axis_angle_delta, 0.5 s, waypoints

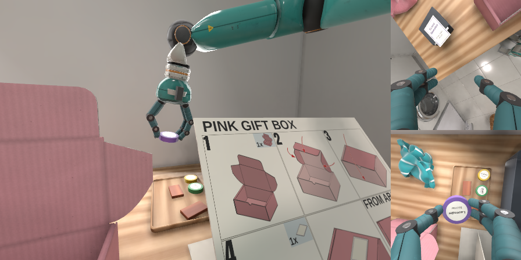R 509 -271 221, 31 -1 -95, -30 -95 -8, 46, tips 0 -31 145, 12 30 146, -12 33 147. L 421 334 261, 27 8 -96, -87 -40 -28, 69, tips 0 44 145, 12 -43 147, -12 -43 147. Base. Head -43 5. Camera 175 -63 267, 73 -68 -10, -68 -73 0

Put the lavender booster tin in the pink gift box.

right position: -8.5 7.7 4.8; rotation: 0.16 0.25 0.96 7.6; gripper: 3.2; thumb: 0.0 0.9 -0.2; index: 0.0 -0.8 -0.2; middle: 0.0 -0.8 -0.1
left position: 0.0 -0.1 0.1; rotation: 0.58 -0.62 -0.53 0.3; gripper: 7.0; thumb: 0.0 0.0 0.0; index: 0.0 0.0 0.0; middle: 0.0 0.0 0.0
base: 0.0 0.0 0.0
